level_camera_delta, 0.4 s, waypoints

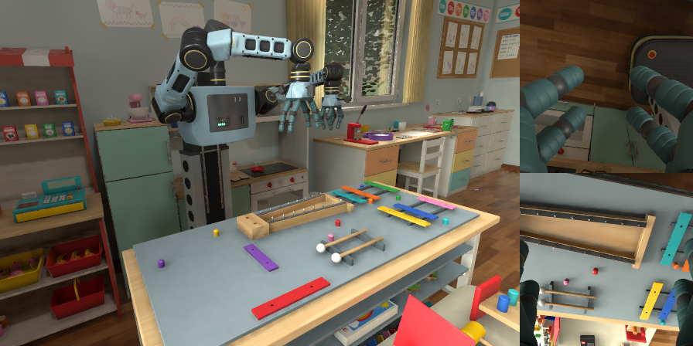R 124 104 903, 0 100 0, 75 0 66, 112, tips 19 -66 131, 19 66 131, -19 66 131, -19 -66 131. L 307 148 1243, 0 100 0, -75 0 -66, 33, tips 19 25 131, 19 -25 131, -19 -25 131, -19 25 131. Base. Camera 390, -1 27 96, 100 4 0

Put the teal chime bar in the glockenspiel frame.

R500500501500500500500 L501500500500500500501t500500500i500500500m500500500r500500500 B566461623
